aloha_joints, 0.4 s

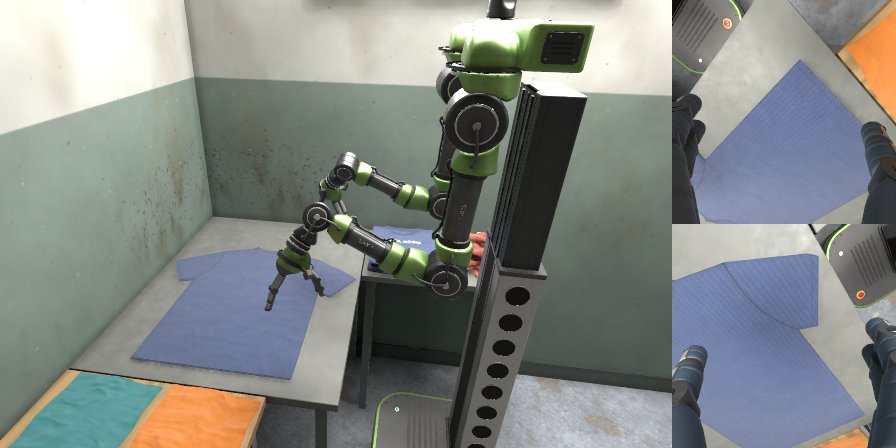R joints -6 -6 121 -22 -82 -147, 469 -223 1082, 0 0 -100, -87 50 0, 126, tips 0 -75 146, 12 74 147, -12 74 147. L joints -3 -5 120 -26 -85 -142, 469 247 1084, 0 0 -100, 77 64 0, 126, tips 0 75 145, 12 -74 147, -12 -74 147. Torso joints 831. Base. Camera 209 1099 1760, 16 -88 -46, -98 -18 2
[-0.054, -0.081, 2.094, -0.459, -1.476, -2.472, 1.00, 0.000, 0.075, 0.145, 0.012, -0.074, 0.147, -0.012, -0.074, 0.147, -0.105, -0.101, 2.111, -0.391, -1.422, -2.571, 1.00, 0.000, -0.075, 0.146, 0.012, 0.074, 0.147, -0.012, 0.074, 0.147, 0.831, 0.000, 0.000, 0.000]

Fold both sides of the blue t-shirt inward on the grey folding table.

[-0.054, -0.083, 2.097, -0.459, -1.476, -2.473, 1.00, 0.000, 0.075, 0.145, 0.012, -0.074, 0.147, -0.012, -0.074, 0.147, -0.106, -0.104, 2.115, -0.392, -1.422, -2.569, 1.00, 0.000, -0.075, 0.146, 0.012, 0.074, 0.147, -0.012, 0.074, 0.147, 0.831, 0.009, -0.010, 0.032]
